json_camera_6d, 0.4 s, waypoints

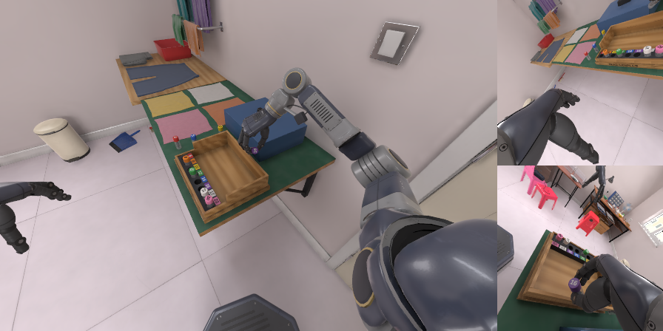R 16 -59 613, -6 64 76, -96 17 -22, 19, tips 15 29 125, 23 63 126, 6 63 125, -10 42 60, -21 40 54. L -442 117 388, 0 69 72, 2 72 -69, 96, tips 15 12 123, 21 -106 124, 4 -106 125, -13 -107 122, -28 -104 102. Base. Camera 555, 0 -69 -72
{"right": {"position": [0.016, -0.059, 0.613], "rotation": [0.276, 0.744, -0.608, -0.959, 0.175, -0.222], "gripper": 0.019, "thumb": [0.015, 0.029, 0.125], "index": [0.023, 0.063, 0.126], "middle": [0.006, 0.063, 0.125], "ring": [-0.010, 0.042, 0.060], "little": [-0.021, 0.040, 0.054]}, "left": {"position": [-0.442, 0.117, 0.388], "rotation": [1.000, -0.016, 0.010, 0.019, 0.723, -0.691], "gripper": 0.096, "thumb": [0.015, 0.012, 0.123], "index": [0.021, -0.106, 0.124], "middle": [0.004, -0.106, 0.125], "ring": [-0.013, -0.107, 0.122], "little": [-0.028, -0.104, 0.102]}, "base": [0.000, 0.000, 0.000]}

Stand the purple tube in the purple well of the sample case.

{"right": {"position": [-0.066, -0.034, 0.587], "rotation": [0.052, 0.446, -0.893, -0.998, -0.007, -0.061], "gripper": 0.005, "thumb": [0.015, 0.034, 0.124], "index": [0.023, 0.059, 0.124], "middle": [0.006, 0.063, 0.125], "ring": [-0.010, 0.041, 0.060], "little": [-0.021, 0.040, 0.055]}, "left": {"position": [-0.442, 0.117, 0.388], "rotation": [1.000, -0.016, 0.010, 0.018, 0.723, -0.691], "gripper": 0.096, "thumb": [0.015, 0.012, 0.123], "index": [0.021, -0.106, 0.124], "middle": [0.004, -0.106, 0.125], "ring": [-0.013, -0.107, 0.122], "little": [-0.028, -0.104, 0.102]}, "base": [0.000, 0.000, 0.000]}
